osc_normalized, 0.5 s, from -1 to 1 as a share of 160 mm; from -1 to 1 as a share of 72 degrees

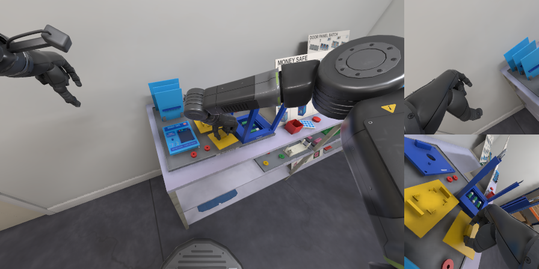R 538 -87 58, -5 -12 -99, 53 -84 7, 16, tips 15 24 124, 15 66 125, 7 45 63, -10 43 56, -22 42 51. L 501 348 273, 24 9 -97, -91 -33 -26, 40, tips 15 -9 125, 15 -85 125, 6 -44 74, -10 -40 66, -21 -39 59. Base. Head 0 38. Camera 159 3 468, 68 0 -73, 0 -100 0

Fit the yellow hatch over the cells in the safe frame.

[-0.262, -0.078, 0.022, -0.002, 0.015, 0.507, 0.99, 0.000, 0.000, 0.000, 0.000, 0.000, 0.000, 0.000, 0.000, 0.000, 0.000, 0.000, 0.000, 0.000, 0.000, 0.000, -0.001, -0.002, 0.001, 0.000, 0.000, 0.000, 0.16, 0.000, 0.000, 0.000, 0.000, 0.000, 0.000, 0.000, 0.000, 0.000, 0.000, 0.000, 0.000, 0.000, 0.000, 0.000, 0.000, 0.000, 0.000, 0.000, 0.000]
